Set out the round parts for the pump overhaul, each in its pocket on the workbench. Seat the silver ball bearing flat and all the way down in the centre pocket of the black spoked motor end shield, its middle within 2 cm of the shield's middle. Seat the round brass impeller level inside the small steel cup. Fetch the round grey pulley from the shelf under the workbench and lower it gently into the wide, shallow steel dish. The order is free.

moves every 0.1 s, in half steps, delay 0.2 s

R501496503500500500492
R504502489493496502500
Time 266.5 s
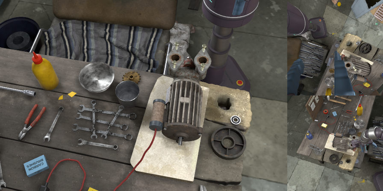C559 R574714458500600500535500406116e585619513

R507512466483488506480
R510520442470482510500
R514526422458476514483
R516530412453472516500
R516530405452468518482
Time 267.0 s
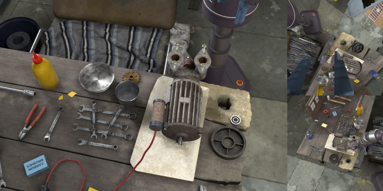C559 R575718448496599485544488411092e588620514

R516532399454466518500
R518534400459464522484
R519538402469462529500
R518540406482462534494
R516552412491468533500
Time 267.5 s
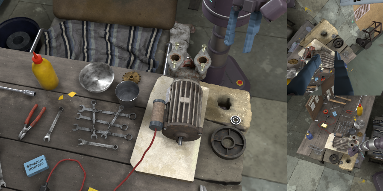C559 R579728421490585448572470438055e592628512

R515574429496478526500
R512588442495486517500
R509594456496490509500
R508596462
R507598466497498501500
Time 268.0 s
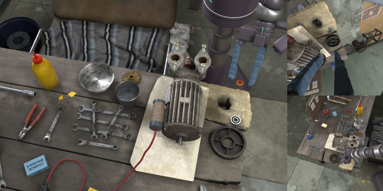C559 R583747400483580442589487456051e601645493

R506604468
R504604467497500501500
R505604472
R505596476
R504588489
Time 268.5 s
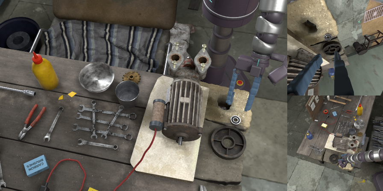C559 R584775390483580442590489457051e604668478

R505564498
R502540505
R503512503
R503502503
hold
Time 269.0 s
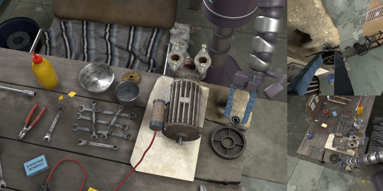C559 R585793387483579442590489457051e603689476

hold
hold
R501496503
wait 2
R502492505
hold
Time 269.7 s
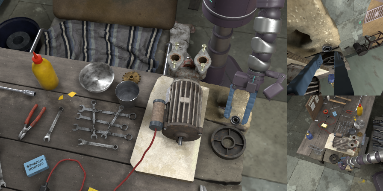C559 R585794387483579441590488458051e602690476

hold
hold
hold
R499498504
R497502503498500499500
R497506503499500497500
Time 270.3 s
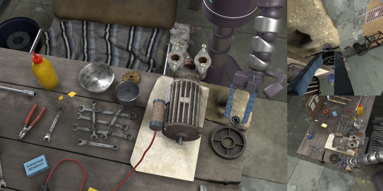C559 R585793387483579441590488458051e602689476

R497508501
R499508502
R500508504
R502508505
R500508504
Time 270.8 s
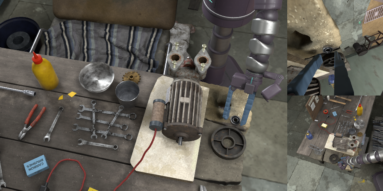C559 R584796387484579441590487458051e600691475

R499506502
R502506501
R504506501
R503506503
R501506503e498508495
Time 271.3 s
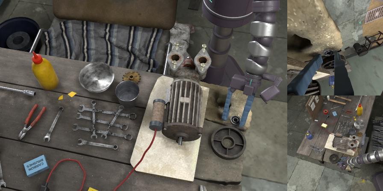C559 R584800387484579441590487458051e599695476

R501496503e498502499
hold
hold
hold
hold
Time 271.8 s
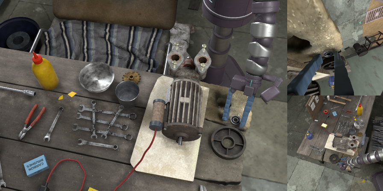C559 R585800387484579441590487458051e599696476

hold
R499498502500500500490
R499500502
R501500503e500502494
R501500503e504498491
hold
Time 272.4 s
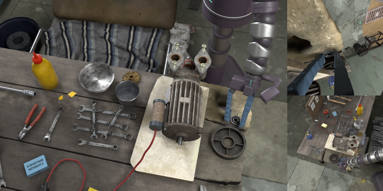C559 R584801387484579441590487458040e598696476

hold
hold
R501498503498500499490
R501498503498500499490
R501498503501500498490
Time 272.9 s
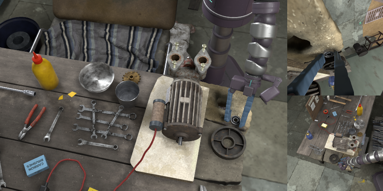C559 R584801387484579441590487458040e599695475

hold
R504496501500500500500
R502478501
R499456497
R494438489
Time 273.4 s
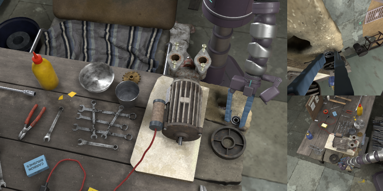C559 R584801387484579441590487458039e599695475

R489432474
R479454451
R468480429500500504500
R462498421
R467504427
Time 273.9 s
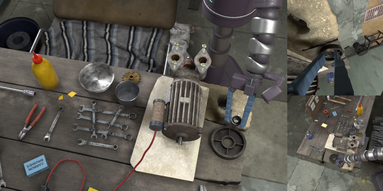C559 R581788381484580442590487458039e597685470

R475512449
R486518471
R493508486
hold
R501494503
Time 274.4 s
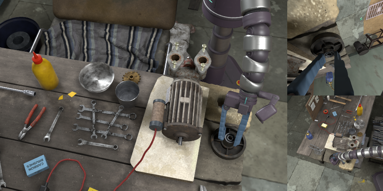C559 R573791364483580442590489458039e586699462

hold
hold
hold
hold
R505500504
R506504507
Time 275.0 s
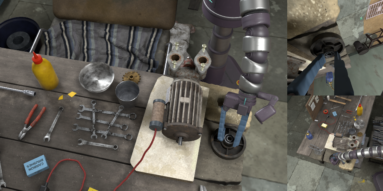C559 R573792364483579442590489458039e586700462

R506506507
R503504503
R501506503
R501506503
R501506503
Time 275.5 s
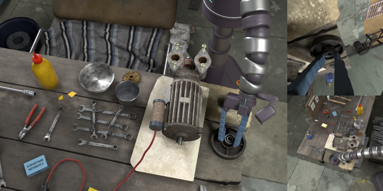C559 R573794364483579442590489458039e587701462

R501496503
hold
hold
hold
hold
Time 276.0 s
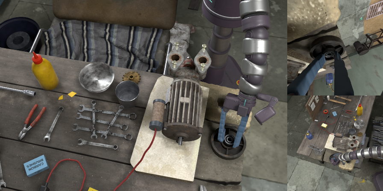C559 R573795364483579442590489458039e586702461

hold
R501494503
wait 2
R500494500
R499494497
R501496498
R502496501500500500510
R502494501500500500504
R502496501
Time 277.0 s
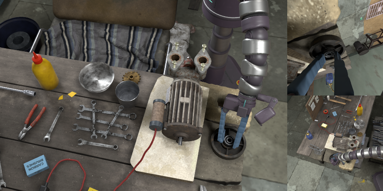C559 R573795363483579442590488458039e586703461

hold
hold
hold
R501470503
R500442504500502500500
R497414507498508495500
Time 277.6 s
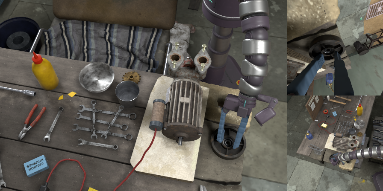C559 R573795363483580442590489458043e586703461

R494402510498514488500
R488394515500518483500
R485390516499520480500
R485388516500522478500
R486388518500522478500
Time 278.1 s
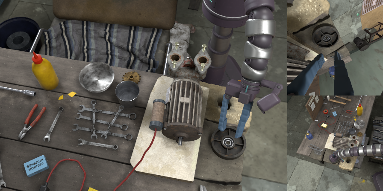C559 R571771365484580442583479449043e586686465

R484388518500524478500
R483388517497524480500
R479394522497526480500
R469394531496530477500
R453404542494534476500
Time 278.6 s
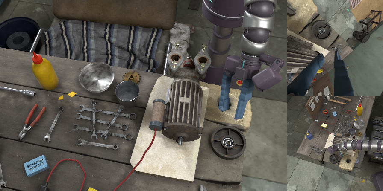C559 R567741369488581442565463434043e583665471

R442420550492536476500
R429436560490540477500
R422454566489542479500
R416472572491544479500
R413488573490542481500
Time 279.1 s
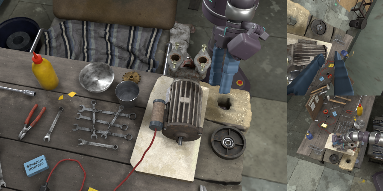C559 R554721379487579440535447423043e577646483

R410494574490542483500
R410498576490542483500
R412496577491542484500
R410494574491544484500
R409498578491544484500
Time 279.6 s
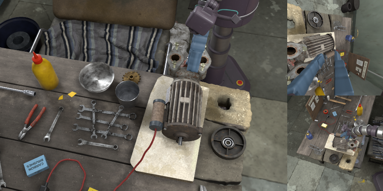C559 R528718400477575438490435425043e569637498

R408494575489542485500
R407496577489542485500
R412500577490542483500
R413498573490542483500
R412500575490542483503
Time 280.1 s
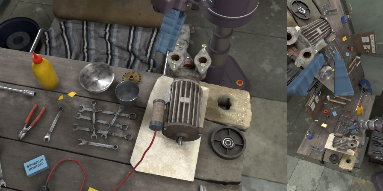C559 R504718420466573441453433443043e560633510

R414510576488544482500
R418522573485544479500
R425542565478540474500
R437562557475536471500
R453576542473532470500
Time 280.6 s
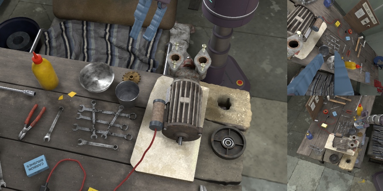C559 R483720437459573446426438472046e550634518

R470580527474526473500
R485578516476518478500
R494566509479512483500
R499560504480510486500
R499558502481508484500
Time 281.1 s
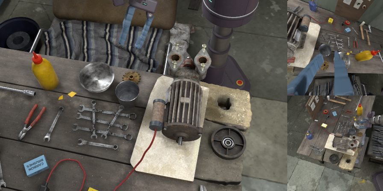C559 R470743447464569437409460508046e527648531

R499558504481508484500
R497560503480510486500
R501558503482508486500
R505546504489506489500
R502530505494504493500
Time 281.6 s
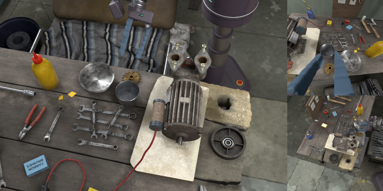C559 R469760447469562428405477522046e515672544

R504520501495502496500
R502520501
R501520503496502500500
R501518503494502498500
R500518504
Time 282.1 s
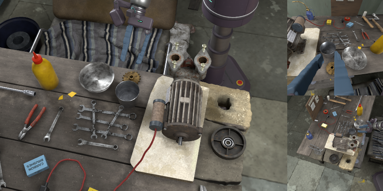C559 R469768447470560426405484525046e514683546

R501518503496502499500
R502518501496502499500
R501524503497502497500
R501554503497502497500
R503584503e485556462
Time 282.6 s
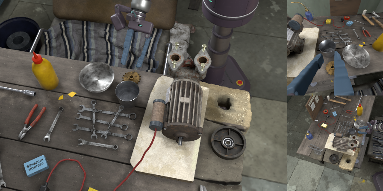C559 R468774448470558424405486527046e513688545

R501578503498500499500e486552464
R502558505e488542471
R503528503e493520484
Re495506491
hold
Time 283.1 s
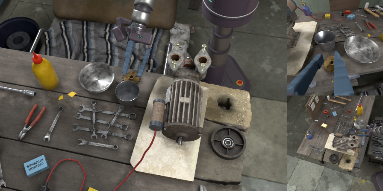C559 R468793448471557423405488528046e510699538

hold
hold
hold
R502500501500500500485
R504504500
R505506498
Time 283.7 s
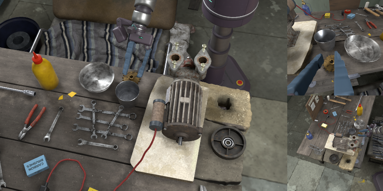C559 R468793448470557423405488528046e510700537

R503506497e496504488
R502506501e492504488
R503508503e493506491
R503508503e495508491
R501510503e494510489
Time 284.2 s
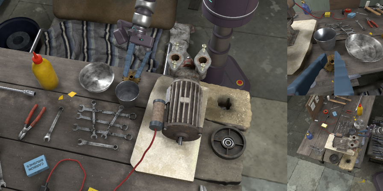C559 R468795447470557424405488528031e509701535

R501510503e492508488
R503508503
R500506504
R501496503
hold
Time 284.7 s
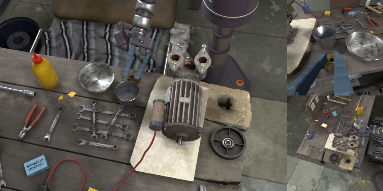C559 R468798447470557423405488528030e508703534

hold
hold
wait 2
R501498503500500500496
R501500503
R501500503
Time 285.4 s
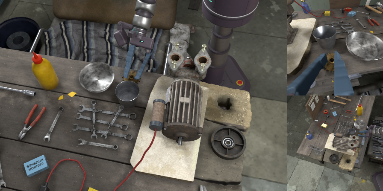C559 R468798447470557423405488528031e508703534

R501502503500500500492
hold
hold
hold
hold
